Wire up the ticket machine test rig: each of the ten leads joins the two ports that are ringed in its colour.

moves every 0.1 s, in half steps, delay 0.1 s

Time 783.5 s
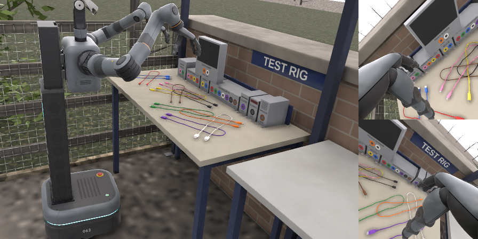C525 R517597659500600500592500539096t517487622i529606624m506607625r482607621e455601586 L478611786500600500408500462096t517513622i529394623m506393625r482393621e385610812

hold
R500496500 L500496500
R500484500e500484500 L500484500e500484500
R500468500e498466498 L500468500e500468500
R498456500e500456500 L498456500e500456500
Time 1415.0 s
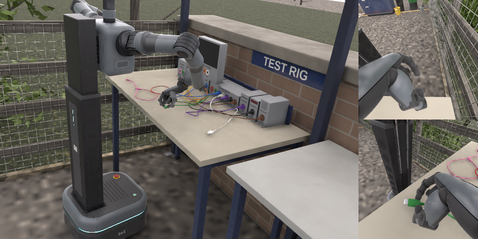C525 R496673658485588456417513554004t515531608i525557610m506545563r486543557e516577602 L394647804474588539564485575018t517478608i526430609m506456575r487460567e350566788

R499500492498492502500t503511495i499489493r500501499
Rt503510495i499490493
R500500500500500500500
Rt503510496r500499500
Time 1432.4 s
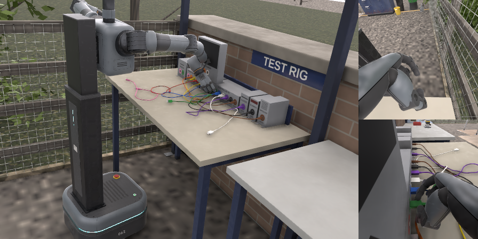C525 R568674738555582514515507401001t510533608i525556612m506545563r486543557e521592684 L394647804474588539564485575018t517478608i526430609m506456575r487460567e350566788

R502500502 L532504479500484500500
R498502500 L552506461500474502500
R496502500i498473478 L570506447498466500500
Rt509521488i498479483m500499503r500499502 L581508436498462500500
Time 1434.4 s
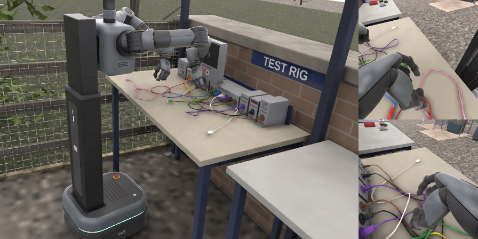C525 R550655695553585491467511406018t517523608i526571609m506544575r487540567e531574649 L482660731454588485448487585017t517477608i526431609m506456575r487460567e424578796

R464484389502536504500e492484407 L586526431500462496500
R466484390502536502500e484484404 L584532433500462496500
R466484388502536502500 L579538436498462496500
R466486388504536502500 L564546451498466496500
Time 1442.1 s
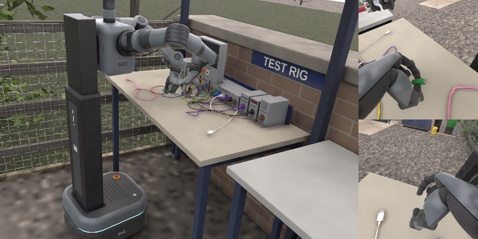C525 R531647633533588466412515454018t517523608i526571609m506544575r487540567e505566594 L493670712460592500476489596000t516465607i525446609m506455563r486458556e445586780

L476490534502552504500t504484492i499515489
L478492540502550504500t505483491i499517488
L479494546502548502500t505482490i499517487
L482494552502546502500t505484492i499516489r500499500
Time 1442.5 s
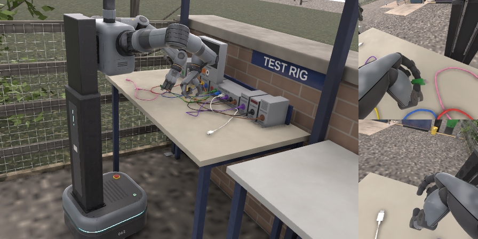C525 R531647633533588466412515454018t517523608i526571609m506544575r487540567e505566594 L489668720461591514510488599000t516464606i525447608m506455563r486458556e447586778

L484494557502542502500t506482491i499517487
L484496559502538502500
L485496561502534502500t506484492i499516488
L487498563502530502500t505489495i499513492m500499499r500500499
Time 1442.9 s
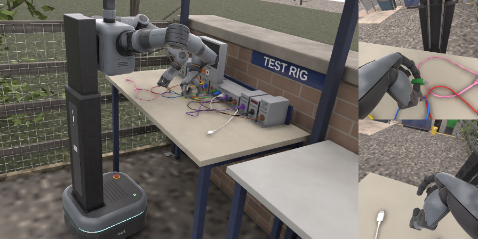C525 R531647633533588466412515454018t517523608i526571609m506544575r487540567e505566594 L485667734467590527542488590000t516464606i525447608m506455563r486457556e447583778

L489498565502524502500t504493498i499509495
L489498567502520502500t504493498i499508495m500500499
L489500567504518500500
L491502565504518500500t503492496r500500501
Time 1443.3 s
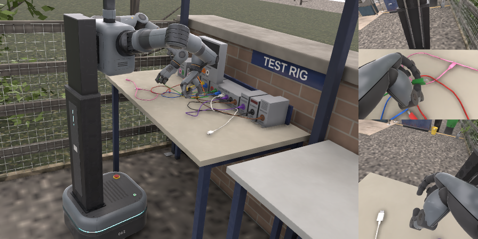C525 R531647633533588466412515454018t517523608i526571609m506544575r487540567e505566594 L483667749471590534557488581000t517465607i525446609m506455562r486457555e445581781

L491502565502516502500
L491502567502514502500
L491504567502512500500
L491504567502512500500
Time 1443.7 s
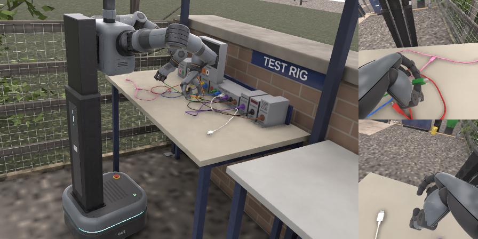C525 R531647633533588466412515454018t517523608i526571609m506544575r487540567e505566594 L481668762474589537565487575000t517465607i525446609m506455562r486457556e443581783

L491506565502510502500
L491506563504508502500
L492504555
L495504548502504500500
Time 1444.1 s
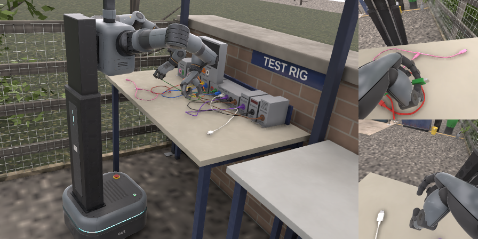C525 R531647633533588466412515454018t517523608i526571609m506544575r487540567e505566594 L479669777476588540570487571000t517466606i525446609m506455562r486457556e439581786

L496504536
L495502526t503491497i499510494m500500501
Lt503489495i499511492
L498500504t504487494i499513491
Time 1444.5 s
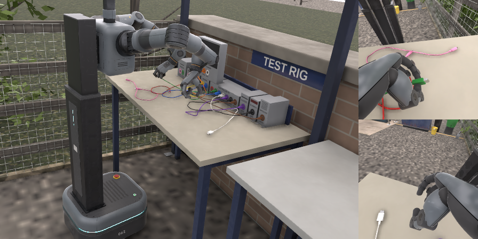C525 R531647633533588466412515454018t517523608i526571609m506544575r487540567e505566594 L479669783476588541570487570000t517466607i525446609m506455563r486457556e438581787

Lt504485493i499515490
Lt505483492i499516488
Lt505481490i499518486
Li499518487
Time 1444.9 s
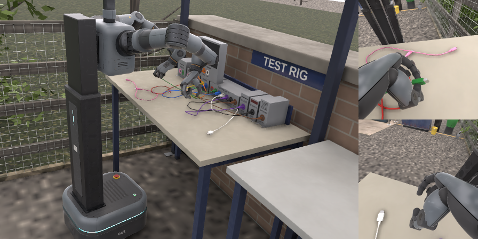C525 R531647633533588466412515454018t517523608i526571609m506544575r487540567e505566594 L479669783476588541571487570000t517465606i525447608m506455563r486457556e438581787

hold
Lt505484492i499516488
Lt504489495i499512492m500500499r500500499
Lt504493498i499509495
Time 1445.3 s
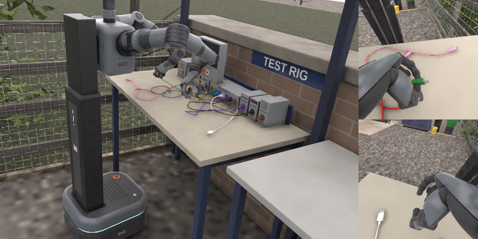C525 R531647633533588466412515454018t517523608i526571609m506544575r487540567e505566594 L479669783476588541571487570000t516464606i525447609m506455563r486457556e438581787

Li499508495
hold
Lm500500501
hold
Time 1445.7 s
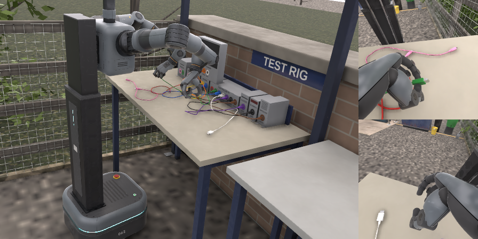C525 R531647633533588466412515454018t517523608i526571609m506544575r487540567e505566594 L479669783476588541571487570000t517466607i525446609m506455562r486457556e438581787

L498500504
L497500512500502500500
L493502523500504500500
L490502537500508500500
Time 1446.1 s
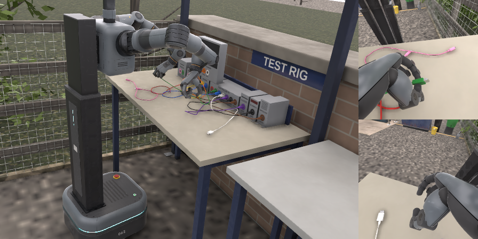C525 R531647633533588466412515454018t517523608i526571609m506544575r487540567e505566594 L478670786477588541572487569000t517466607i525446609m506455563r486457556e438581787

L487502549498510498500
L486504557498512498500
L486506559498512500500
L486508559500512500500
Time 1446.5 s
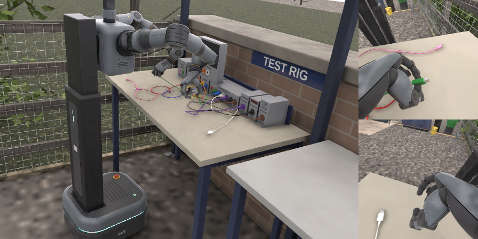C525 R531647633533588466412515454018t517523608i526571609m506544575r487540567e505566594 L476671797481589542577487563000t517466607i525446609m506455563r486457556e435581790

L486508559500512500500
L488506559498512500500
L489506559498510500500
L489508561500510500500
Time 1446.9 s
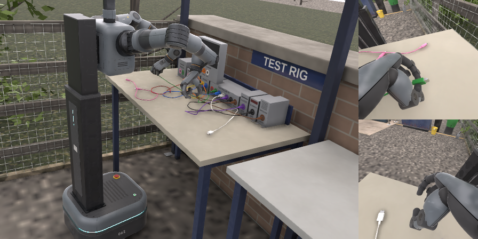C525 R531647633533588466412515454018t517523608i526571609m506544575r487540567e505566594 L473672810484589542582488556000t517466607i525446609m506455563r486457556e432582792

L491510559500512500500
L491512559498514500500
L494516558498518500500t503490495i499510493r500500501
L498524552498522500500t503488494i499512492
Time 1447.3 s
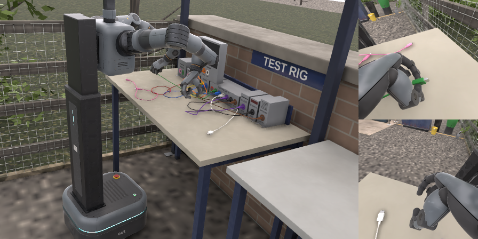C525 R531647633533588466412515454018t517523608i526571609m506544575r487540567e505566594 L472675823489590542587489547000t517466607i525446609m506455563r486457556e432585792

L502530538496524502500t503486493i499513491
L506534517496520502500t504484492i499515489
L510534497498516500500t504483491i499516488
L507526491498512498500t504486493i499514490
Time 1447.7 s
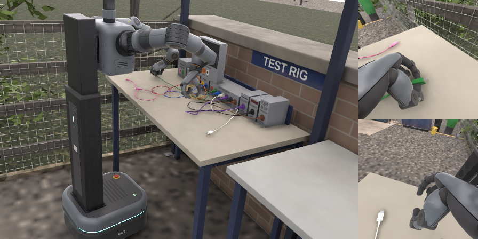C525 R531647633533588466412515454018t517523608i526571609m506544575r487540567e505566594 L473682828494591541594491534000t517465606i525447608m506455563r486457556e434591790

L503516492t503491497i500509495
L500506496498502500500t501498500i500502499
Lt500501500i500499500
Lt500501500
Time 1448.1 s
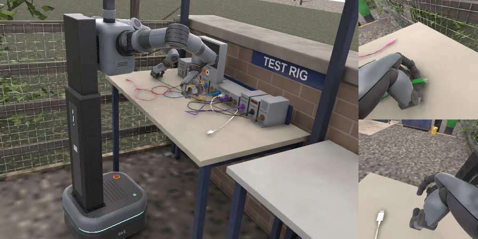C525 R531647633533588466412515454018t517523608i526571609m506544575r487540567e505566594 L474684826496592540594491531000t517466607i525445609m506455563r486457556e434591790

Lt500502499i500499499
Lt500502499i500498499
Lt501507501i501491499m500501503r500501502
L500500500t501513501i502484500m500500506r500501505
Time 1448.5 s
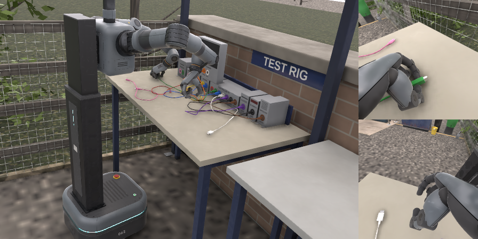C525 R531647633533588466412515454018t517523608i526571609m506544575r487540567e505566594 L474684826496592540594491531004t516469606i525443608m506455563r486457557e434591790

Lt500513502m500500506r500501505
Lt500505500i500493501m500500506r500501505
Lt500499500m500501505r500501505
Lm500501504r500501504
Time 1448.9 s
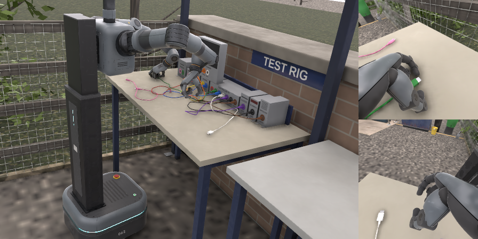C525 R531647633533588466412515454018t517523608i526571609m506544575r487540567e505566594 L474685826496592540594491531021t517480608i526428609m506456572r487459564e434592790

Lm500500503r500501503
hold
Lm500500501
L500498500
hold
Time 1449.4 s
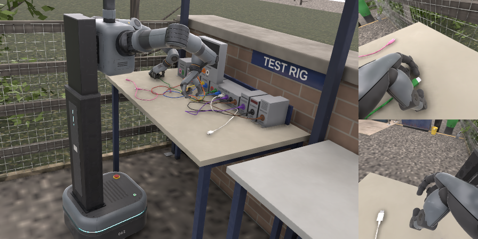C525 R531647633533588466412515454018t517523608i526571609m506544575r487540567e505566594 L474685826496592540594491531020t517479608i526429609m506456575r487460566e434592790

L500496500
L500494500
L500492500
L500492500
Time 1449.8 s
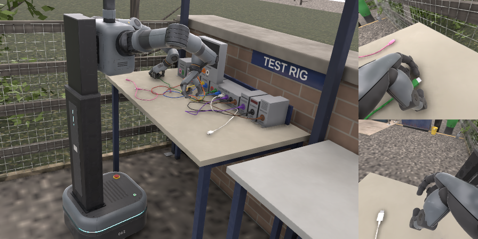C525 R531647633533588466412515454018t517523608i526571609m506544575r487540567e505566594 L474684826496592540594491531020t517479608i526429609m506456575r487460566e434591790

L500492500
L500494500
L500496500
hold
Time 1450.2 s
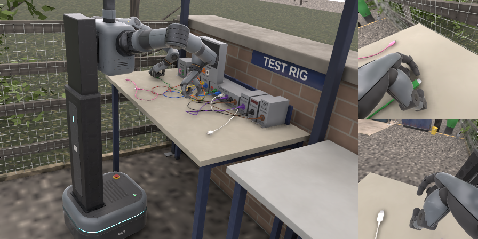C525 R531647633533588466412515454018t517523608i526571609m506544575r487540567e505566594 L474682826496592540594491531020t517479608i526429609m506456575r487460566e434590791

hold
L500496496502496500500
L503490490502490500500
L508486485504482500500
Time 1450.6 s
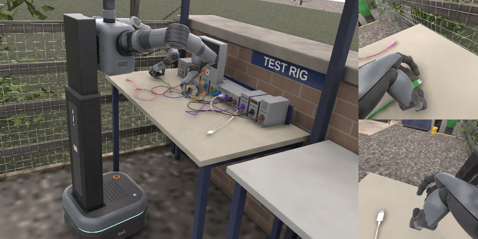C525 R531647633533588466412515454018t517523608i526571609m506544575r487540567e505566594 L474682826495591540594491532020t517479608i526429609m506456575r487460566e434589791

L508482479506476501500
L511486475506472501500
L511490475504470502500
L509496477504474502500
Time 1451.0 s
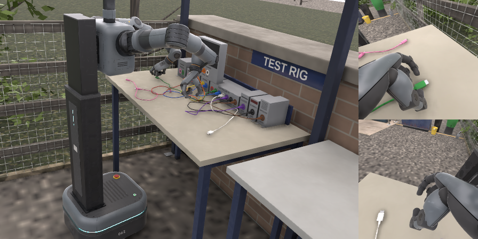C525 R531647633533588466412515454018t517523608i526571609m506544575r487540567e505566594 L476678821486590542586489550020t517479608i526429609m506456575r487460566e436591788

L508500483504478500500
L505502487504484500500
L503502490502490500500
L503502494500494500500
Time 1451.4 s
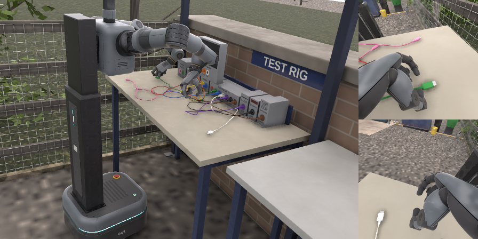C525 R531647633533588466412515454018t517523608i526571609m506544575r487540567e505566594 L477678817479588542578489562020t517479608i526429609m506456575r487460567e438594787

hold
hold
hold
L498500504t500499499i500502499
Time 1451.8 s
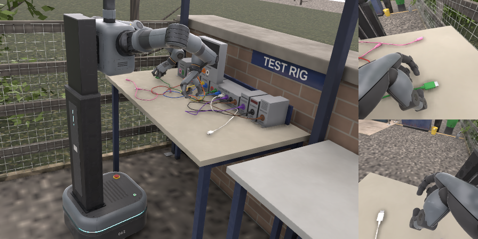C525 R531647633533588466412515454018t517523608i526571609m506544575r487540567e505566594 L477678817478588542576489563020t517479608i526429609m506456575r487460566e438594786

L495502508t501494499i500506498m500500498r500500499
L495504508t500499500i500502500m500500499r500500501
L495504508t501494499i500505499m500500498r500500498
L495504508t500501501i500499501m500500501r500500501
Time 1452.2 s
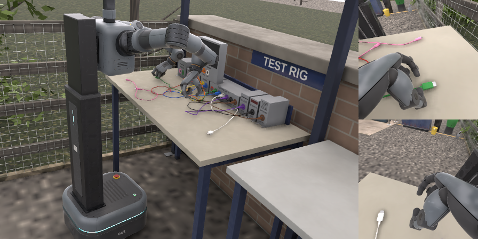C525 R531647633533588466412515454018t517523608i526571609m506544575r487540567e505566594 L477679818478588542577489563015t518476607i526432608m506456574r487460567e438595787

L495506508
L495506506r500500501
L495506506
L495506506
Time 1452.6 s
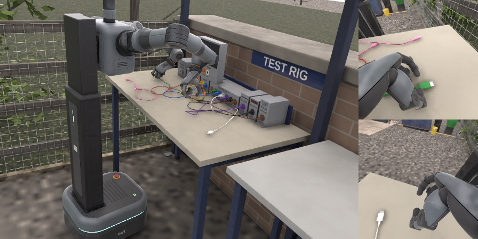C525 R531647633533588466412515454018t517523608i526571609m506544575r487540567e505566594 L475680820478588542577489563016t518476608i526432609m506456575r487460567e438596787

L497508506
L498508504
L498508504502500500500
L498508504
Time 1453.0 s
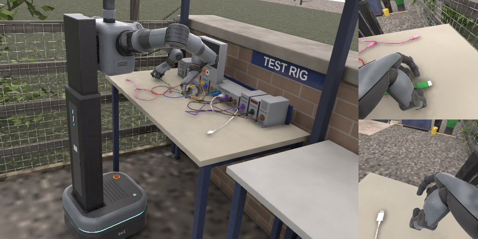C525 R531647633533588466412515454018t517523608i526571609m506544575r487540567e505566594 L475682821478588542577489563016t518476608i526432609m506456575r487460567e438598786

L500508502
L500508502
L500508500
L500508500
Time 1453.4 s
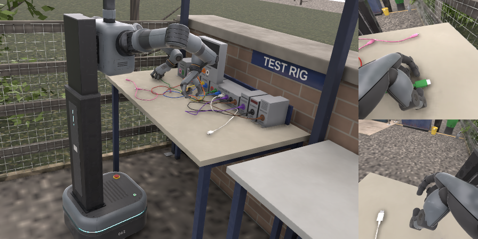C525 R531647633533588466412515454018t517523608i526571609m506544575r487540567e505566594 L475684821478588542576488563016t518476608i526432609m506456575r487460567e438599786

L500508500
L498508500
L500508500
L500500500
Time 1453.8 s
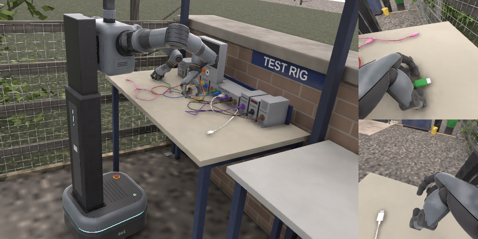C525 R531647633533588466412515454018t517523608i526571609m506544575r487540567e505566594 L475685821478588542577489563016t518476608i526432609m506456575r487460567e439601785

hold
hold
hold
hold
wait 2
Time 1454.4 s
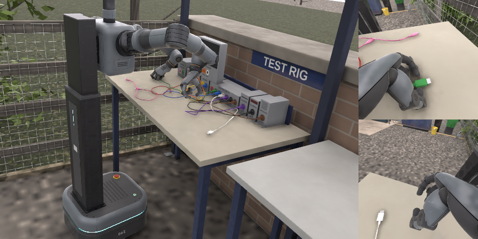C525 R531647633533588466412515454018t517523608i526571609m506544575r487540567e505566594 L475685821478588542577488563016t518476608i526431609m506456575r487460567e438600785

L500500500498500500500
L500502502496500498500
L500502502494500497500
L500502500494500497500
L500504500494500497500
